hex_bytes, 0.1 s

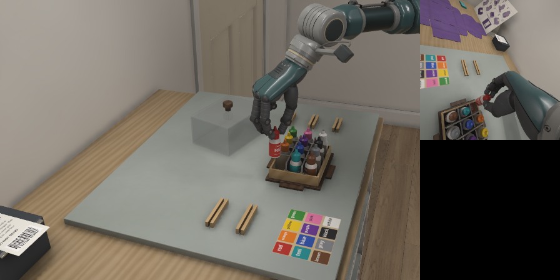R 110 465 872, -1 100 -3, -93 -2 -38, 11, tips 15 34 124, 24 60 125, 6 60 125, -10 42 58, -22 41 53. Base. Camera 596, -2 48 87, 100 5 0

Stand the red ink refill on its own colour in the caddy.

8087EC802800800800FFF800800800800800800800800800800800800800800800800800800
